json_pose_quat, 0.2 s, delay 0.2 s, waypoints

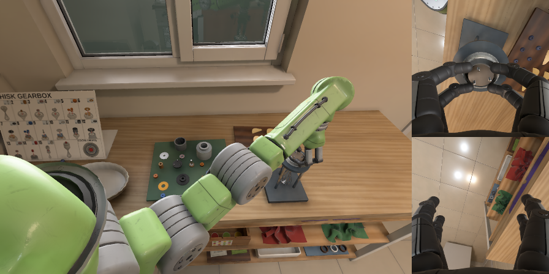R 473 -426 185, 0 0 -100, 64 77 0, 126, tips 18 -74 147, 18 74 147, -18 74 147, -18 -74 147. L 614 -40 184, 0 0 -100, 70 72 0, 24, tips 19 21 131, 18 -19 131, -18 -18 131, -18 19 131. Base. Head 28 46. Camera 105 36 708, 61 33 -72, 47 -88 0
{"right": {"position": [0.473, -0.426, 0.185], "rotation": [0.000, 0.341, 0.940, 0.000], "gripper": 0.126, "thumb": [0.018, -0.074, 0.147], "index": [0.018, 0.074, 0.147], "middle": [-0.018, 0.074, 0.147], "ring": [-0.018, -0.074, 0.147]}, "left": {"position": [0.614, -0.040, 0.184], "rotation": [0.001, 0.377, 0.926, 0.001], "gripper": 0.024, "thumb": [0.019, 0.021, 0.131], "index": [0.018, -0.019, 0.131], "middle": [-0.018, -0.018, 0.131], "ring": [-0.018, 0.019, 0.131]}, "base": [0.000, 0.000, 0.000], "head": [0.489, 0.799]}

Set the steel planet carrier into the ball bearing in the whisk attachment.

{"right": {"rotation": [0.000, 0.340, 0.941, 0.003]}, "left": {"position": [0.615, -0.041, 0.184], "rotation": [0.001, 0.372, 0.928, 0.001], "gripper": 0.026, "thumb": [0.019, 0.022, 0.131], "index": [0.018, -0.020, 0.131], "middle": [-0.018, -0.019, 0.131], "ring": [-0.018, 0.020, 0.131]}, "base": [0.001, -0.001, 0.000], "head": [0.486, 0.799]}
